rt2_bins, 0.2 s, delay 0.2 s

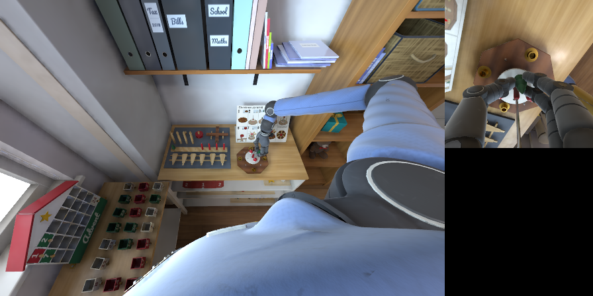R 593 -521 95, -6 6 -100, -100 2 7, 10, tips 0 -17 176, 15 16 177, -15 15 177. Base. Head -23 53. Camera 124 -39 977, 55 -23 -80, -39 -92 0

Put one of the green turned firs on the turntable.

0 128 126 126 128 127 128 255 128 128 128 128 128 128 128 128 128 128 128 128 128 128
